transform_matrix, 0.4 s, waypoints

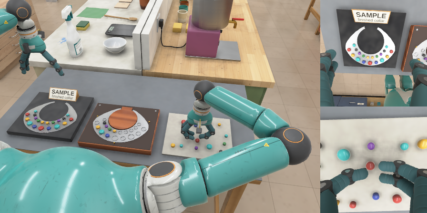R 427 -314 31, 0 1 -100, -3 100 1, 16, tips 0 -18 130, 12 16 131, -12 16 131. L 499 304 231, 0 0 -100, 0 -100 0, 126, tips 0 75 145, 12 -74 147, -12 -74 147. Base. Camera -206 -265 757, 73 11 -67, 15 -99 0
right matrix: -1.000 -0.030 -0.004 0.427 -0.030 0.999 0.012 -0.314 0.004 0.012 -1.000 0.031; gripper: 0.016; thumb: 0.000 -0.018 0.130; index: 0.012 0.016 0.131; middle: -0.012 0.016 0.131
left matrix: 1.000 0.000 0.000 0.499 0.000 -1.000 -0.001 0.304 0.000 0.001 -1.000 0.231; gripper: 0.126; thumb: 0.000 0.075 0.145; index: 0.012 -0.074 0.147; middle: -0.012 -0.074 0.147
base: 0.000 0.000 0.000

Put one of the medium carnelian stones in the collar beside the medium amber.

right matrix: -1.000 -0.031 -0.003 0.427 -0.031 0.999 0.008 -0.323 0.003 0.008 -1.000 0.027; gripper: 0.017; index: 0.012 0.015 0.130
left matrix: 1.000 0.000 -0.001 0.500 0.000 -1.000 0.000 0.304 -0.001 0.000 -1.000 0.231
